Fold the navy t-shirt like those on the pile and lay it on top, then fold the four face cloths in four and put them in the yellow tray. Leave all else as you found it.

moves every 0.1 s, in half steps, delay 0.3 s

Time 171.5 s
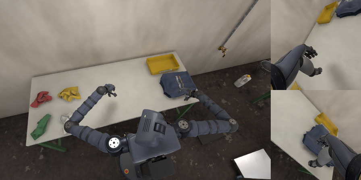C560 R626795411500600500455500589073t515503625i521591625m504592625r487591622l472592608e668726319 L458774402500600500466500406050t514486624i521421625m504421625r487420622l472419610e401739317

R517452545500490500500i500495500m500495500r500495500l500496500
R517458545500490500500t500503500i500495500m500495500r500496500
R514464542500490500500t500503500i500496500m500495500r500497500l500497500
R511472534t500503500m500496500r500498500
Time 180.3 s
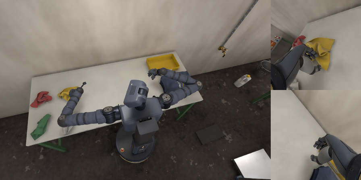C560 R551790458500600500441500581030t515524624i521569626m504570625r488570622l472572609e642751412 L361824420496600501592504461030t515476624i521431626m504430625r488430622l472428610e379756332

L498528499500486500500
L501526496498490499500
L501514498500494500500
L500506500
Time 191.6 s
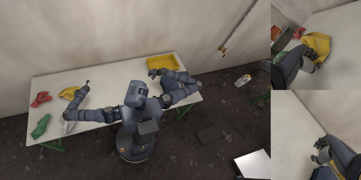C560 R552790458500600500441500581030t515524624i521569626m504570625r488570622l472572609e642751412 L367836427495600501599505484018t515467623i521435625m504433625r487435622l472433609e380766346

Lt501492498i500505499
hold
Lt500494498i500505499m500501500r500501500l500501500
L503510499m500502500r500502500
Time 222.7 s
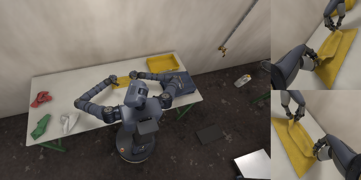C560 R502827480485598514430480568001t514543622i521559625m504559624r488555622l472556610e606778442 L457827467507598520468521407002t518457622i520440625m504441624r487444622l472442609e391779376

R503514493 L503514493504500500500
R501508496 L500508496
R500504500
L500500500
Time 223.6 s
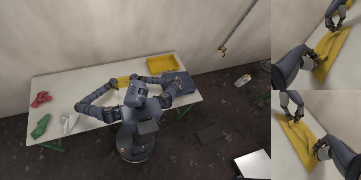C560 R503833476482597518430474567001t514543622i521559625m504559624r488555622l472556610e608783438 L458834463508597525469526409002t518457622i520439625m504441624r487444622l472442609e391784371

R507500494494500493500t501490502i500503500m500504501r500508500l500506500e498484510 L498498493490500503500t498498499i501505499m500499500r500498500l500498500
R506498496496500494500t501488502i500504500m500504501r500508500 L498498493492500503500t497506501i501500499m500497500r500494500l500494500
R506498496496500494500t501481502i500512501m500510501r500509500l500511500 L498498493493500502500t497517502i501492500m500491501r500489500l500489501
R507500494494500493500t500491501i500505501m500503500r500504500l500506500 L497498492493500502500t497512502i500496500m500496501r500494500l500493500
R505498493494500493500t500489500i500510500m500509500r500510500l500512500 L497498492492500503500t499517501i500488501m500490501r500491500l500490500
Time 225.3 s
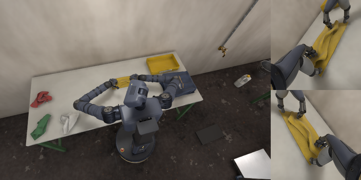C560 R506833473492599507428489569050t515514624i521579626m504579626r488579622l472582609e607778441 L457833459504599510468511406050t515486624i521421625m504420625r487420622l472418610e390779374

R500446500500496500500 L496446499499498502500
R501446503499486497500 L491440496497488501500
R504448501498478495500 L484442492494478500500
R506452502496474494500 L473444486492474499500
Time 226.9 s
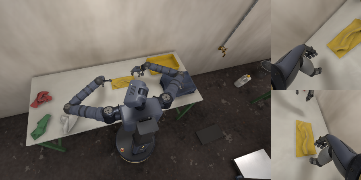C560 R513807476500600500405499532050t515514624i521579626m504579626r488580622l472582609e612759443 L431802444500600500510500401050t515486624i521421625m504420625r487420622l472418610e381762358

R490502509500512500500 L514504520498500499500
R485504516498516499500 L520506533e510504540
R484506520498520499500t500501500i500499500m500499500l500499500 L524510543500502500500t500499500m500501500r500501500e514502548
R480508520500526500500 L526516549e519510552
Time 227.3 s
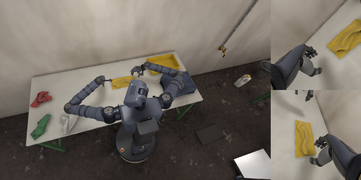C560 R512807476499600500406499535050t515514624i521579626m504579626r488580622l472582609e611760443 L432802446500600500510500401050t515486624i521421625m504420625r487420622l472418610e381762359

R479512522501530498500r500499500 L528518549i500501500l500501500e524520554
R479516522501530498500 L530524546500502500500e523520547
R480518520500528500500t500501500i500499500m500499500 L528526545t500499500
R480522518500528500500 L527530542m500501500
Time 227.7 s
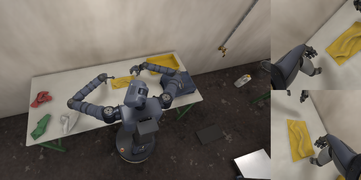C560 R508809480500600499414500550049t515515624i521579626m504579626r488580622l472581609e607760446 L437805455500600499510499400049t515485624i521421625m504421625r487421622l472418610e384764370

R483526517501530498500r500499500l501499500 L526532540498500499500r500501500l500501500
R485528516500530500500 L525536535498502499500i500501500
R485528516500528500500i500499500m500499500 L523536535r500501500
R486530514501528498500t500501500 L522536532m500501500
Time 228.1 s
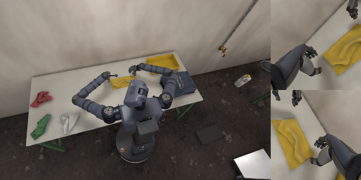C560 R504813485501600499427501568047t515516624i521578626m504578626r488579622l472581609e601762448 L443811465500600498509498400047t515484624i521422625m504422625r487421622l472419610e390768380

R487532512501528498500 L522538527
R489536511500522500500e474512505 L520544525500502500500
R490542509500512500500e478516502 L517546522
R493546508500506500500e481524499 L514546518
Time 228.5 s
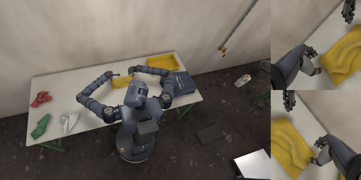C560 R501820488501600499444502583046t515516624i521577626m504577626r488578622l473580609e594766450 L448819472500600498508498400046t515484624i521423625m504423625r487422622l472420610e396772387

R493548506500504500500e486524497 L513546516
R494540504500504500500 L511538511
R496528500 L506528507
R500514500 L504516501
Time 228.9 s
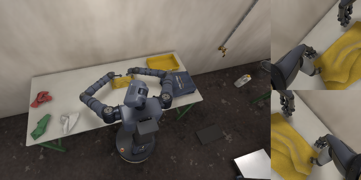C560 R499829490501600498452502588045t515517624i521577626m504577626r488578622l473580609e589770450 L452830477500600497507497400046t515484624i521423625m504423625r487422622l472420610e400777391

hold
R500500500
hold
hold
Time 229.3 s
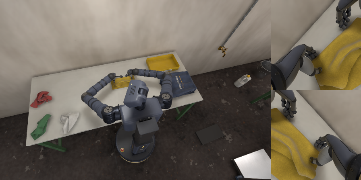C560 R498835491501600498453502588045t515517624i521577626m504577626r488578622l473580609e587774450 L453835478500600497507497400046t515484624i521423625m504423625r487422622l472420610e403780392

L500502500
R501502498 L500504500
R501504498 L500506500
L500506500
R500502500 L500506500t500499500
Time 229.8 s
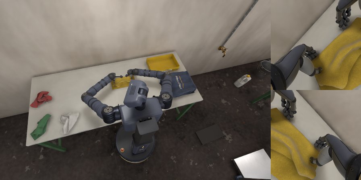C560 R498835491501600498453502588045t515517624i521577626m504577626r488578622l473580609e587774450 L453835478500600498507498400046t515484624i521423625m504423625r487422622l472420610e403780392

R500502500 L500508500
R500504500 L498508499
hold
hold
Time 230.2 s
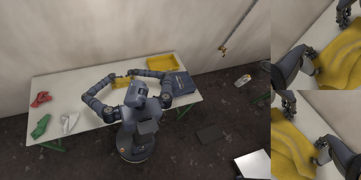C560 R498835491501600498453502588045t515517624i521577626m504577626r488578622l473580609e587774450 L453836478500600498507498400046t515484624i521423625m504423625r487422622l472420610e403781392

R499504502t499500501 L500508500
hold
R500504500t499503500i500497500m500497500r500496500l500496500 Lt500496500i500503500m500503500r500504500l500503500
Rt500507499i500495499r500492500l500492500 Lt501494500m500502500r500507500l500507500
Rt501514498i500492499m500496499 L498508499t501487498i500507499m500503499
R501506503t501516497i500491499m500495499r500494500l500494500 Lt502481497i499509499m500505499r500505500l500505500
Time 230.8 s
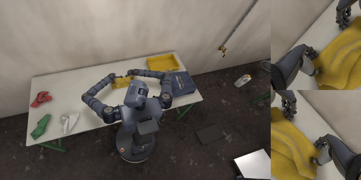C560 R498836491501600498453502588045t515517625i521577626m504577626r488578622l473580609e587774450 L453836478500600497507497400046t515484624i521423625m504423625r487422622l472420610e403781392

Rt501510498i500494499r500496500l500496500 Ll500503500
Rt500503500m500497500r500496500l500496500 Lt501492499m500504500r500504500l500504500
Rt500499501i500499500m500498500r500496500l500496500 Li500503500m500504500r500505500l501505500
R500504500t500497501i500501500m500499500r500499500l500499500 L500506500t499503501i500501500
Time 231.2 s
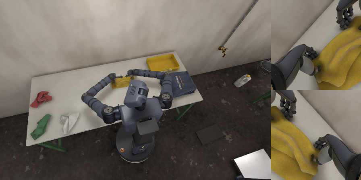C560 R498836490501600498453502588028t515528623i521569625m504572625r488570622l473572609e587774450 L453836478500600497507497400031t515475623i521429625m504427625r487429622l472427610e403781392

R500506500t499494501i500504501m500501500r500502500l500502500 Lt500501501i500502500r500504500l500504500
Rt500499500i500501500m500500501r500499500l500499500 Lt500499501i500503500m500502500
Rt500504500i500497500m500499500 L498508499t500498500m500502500r500502500l500502500
Rt501510498i500493499m500496499 Lt500492498i500506498m500504499r500502500l500502500
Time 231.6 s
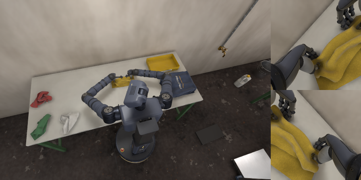C560 R498836491501600498453502588022t516531623i521567624m504569625r488566622l473568609e587774450 L453836478500600498507498400019t516467622i520434625m504432625r487434622l473432610e403781392

R502508501t501512497i500493499 Lt501490497i500507498m500505499r500503500l500503500
R501508503t501511497i500494499m500496499r500498500l500498500
Rt501508498i500495499 L500508500i500505499
Rm500497500r500498500l500498500 L500508500t500493498i500505499m500502500r500502500l500501500
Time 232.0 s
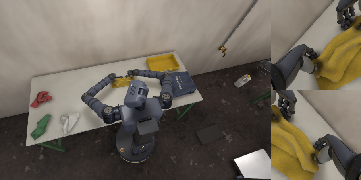C560 R498836490501600498453502588019t515533623i521566625m504568625r488565622l472567609e587775450 L453836478500600498507498400016t516466622i520436625m504434624r487437622l472435610e403781392

Rt500508498i500495499m500496500r500498500l500498500 Lm500502500
R501508503i499494499r500498500 Li500506499m500503500l500501500
Rm500496499r500498500l500498500 L500510500t501492498r500501500l500502500
Rt500509497i499493498m500495498r500498500l500498500 Li500506498r500501500
R502510501i500493498r500498500 Lt501491498i500507498m500503499r500502500
Rm500495499r500498500 Ll500501500
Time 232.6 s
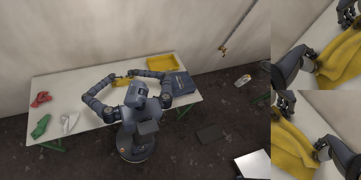C560 R498836491501600498453502588010t516539622i521562625m504565625r488562622l472564609e587775450 L453836478500600498507498400009t516462621i521439624m504438624r487440622l472438610e403781392

L497510501
Rl500499500 L497508501t501491497i500508498m501504499r500502499l500502500
Rt501509497
Rr500499500
Ri500493498 Lt500490497m500504499
Rt500510497
Lr500501500
Rm500496499 Li499509497l500501500
Rr500499500l500499500 Lt500489496m500504498
R501508503i499492498 Lr500501500
R501502503 L499502502
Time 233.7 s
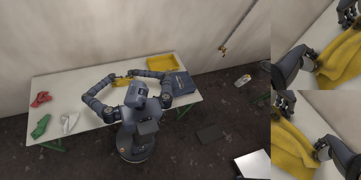C560 R498836490501600498453502588008t516540622i521562625m504563625r488559622l472561609e587775450 L453836478500600498507498400007t516462622i521439625m504440625r487443622l472442610e403781392

R501492503r500499499 L497492501
R500480504t501511496m500496498l500499500 L497480501
R500468504m500496498r500499500 L497468501
R501458503i500492497r500499500 L499458502m500504499
R500454504502500501500 L499454502
R500454506502498501500 L499454504501502498500
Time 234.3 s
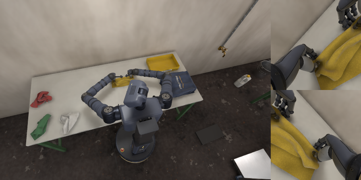C560 R498834491501600498453502588007t516540622i520561625m504562625r488558621l472560609e587774450 L453834478500600497507497400006t516461622i520440625m504440625r487444622l472443610e403780392

R499454504 L499456504r500501500
R499454504 L499456504502502501500
R499456504500498500500e500474506 L499454504
R500454506e500472506 L499452504e495474507
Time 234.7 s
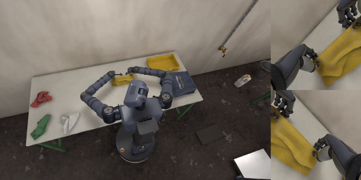C560 R498825492501600499452501588006t516540622i521561625m504561624r488557621l472559609e588770451 L453825479501600498506498400006t516462622i520440625m504440625r487444622l472443610e402777393

R500454506e500476504 L499456504
R499456504500498500500e499478504 L498456506500502500500
R499456504 L498456506
R498458506502498501500 L499458504
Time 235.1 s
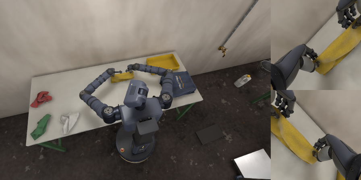C560 R498815493501600499451501587006t516540622i521561625m504561624r488557621l472559609e588764452 L452815480500600499505499400006t516461622i520440625m504440625r487445622l472443610e401772394

R498464506 L499464504502500501500
R500472504 L499472504
R499480502 L499480502
R500490500 L500488500
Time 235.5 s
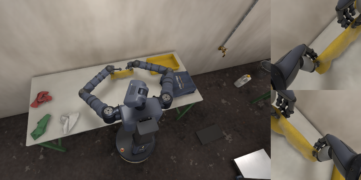C560 R497805494500600500450501587006t516540622i521562625m504561624r488557621l472559609e588760453 L452805481500600499505499400006t516461622i520440625m504440625r487445622l472443610e401768396

R500496500 L500496500
hold
hold
hold
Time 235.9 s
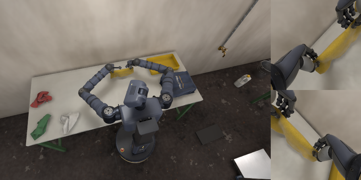C560 R497801495500600500450500587006t516540622i521562625m504561624r488557621l472559609e588758453 L452801482500600500505500400006t516461622i520440625m504440625r487445622l472443610e401766396

hold
hold
hold
hold
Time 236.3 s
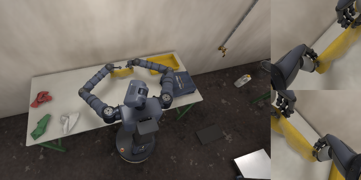C560 R497800495500600500450500587006t516540622i521562625m504561624r488557621l472559609e588758453 L452801482500600500505500400006t516461622i520440625m504440625r487445622l472443610e401766396

hold
hold
hold
R504500489 L502500490
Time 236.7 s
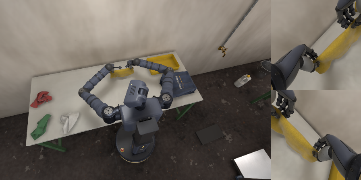C560 R497800495500600500450500587006t516540622i521562625m504561624r488557621l472559609e588758453 L452801482500600500505500400006t516461622i520440625m504440625r487445622l472443610e401766396

R506500479 L506500479
R510500468 L508500467500502500500
R513500460 L511500459
R513500456 L513500454
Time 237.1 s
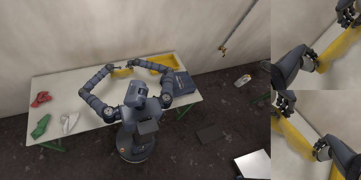C560 R497801494500600500450500587006t516540622i521562625m504561624r488557621l472559609e588758453 L452801481500600500505500400006t516461622i520440625m504440625r487445622l472443610e400766396

R513500456e519498494 L513500454
R512502457e517494496 L513502460
R510504461 L510502463500500500500e487498484
R510504468 L510504468
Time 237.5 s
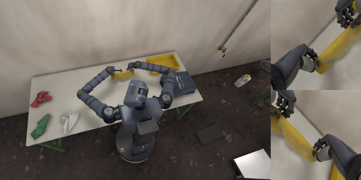C560 R500801486500600500450500587006t516540622i521562625m504561624r488557621l472559609e592759452 L454801472500600500504500400006t516461622i520440625m504440625r487445622l472443610e398767392

R508504473 L508504473
R507510477 L507510477
R505516482 L505516482
R504526491498498499500 L504526491498502499500
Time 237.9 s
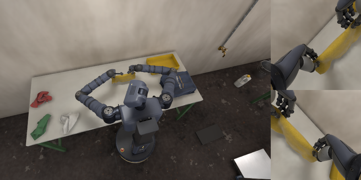C560 R502801477500600500450500587006t516540622i521562625m504561624r488557621l472559609e596758451 L457801464500600500504500400006t516461622i520440625m504440625r487445622l472443610e395767389

R499534502496498499500 L499532502496502499500
R495534518497500497500 L495532518494500500500
R491528529495500496500 L493530529494500500500
R490528532494500498500 L490530532494500500500
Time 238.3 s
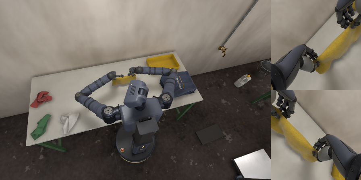C560 R503805473500600499450501586006t516540622i521562625m504561624r488557621l472559609e597760450 L458805460500600500503500400006t516461622i520440625m504440625r487445622l472443610e394769387

R491528531494500498500 L491528531494500500500
R491528529495500496500 L493528529494500500500
R491528529495500496500 L492528527496500500500
R493528529494500498500i500492498 L492528527496500500500
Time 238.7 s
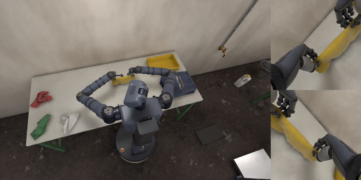C560 R502812479503600496450505586006t516540622i521561625m504561624r488557621l472559609e594763451 L456812466501600495503495400006t516462622i520440625m504440625r487445622l472443610e397771389

R492528527496500499500 L491528529496500500500
R492528527496500499500 L491528529494500500500m500504498l500501500e515502516
R492528527495500496500 L492528527494500500500e515500516
R491528529495500496500 L492528527496500500500
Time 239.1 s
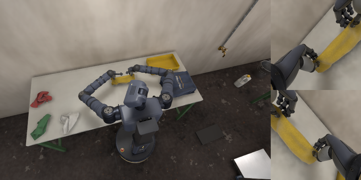C560 R500818485505599491450510586006t516540622i521561625m504561624r488557621l472559609e589766451 L455818472501600490503490401006t516462622i520440625m504440625r487445622l472443610e400773392

R492530527497500497500 L491528529496500500500
R494530528496500499500e475506503 L491528529494500500500
R492528527494500498500 L494528528494500500500
R495524526 L495526526i500508498
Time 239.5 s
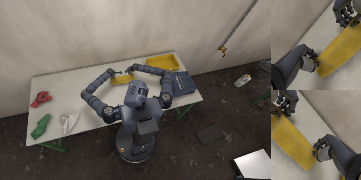C560 R498824491508599487450515585006t516540622i521561625m504561624r488557621l472559609e584768452 L453825478501599485503485401006t516462623i520440625m504441624r487445622l472443610e403774396

R494524521497500497500 L494524521497500501500
R495518518 L494518515496498500500
R496512511498500499500 L496512511
R500506506 L498506506500500500500t500488496
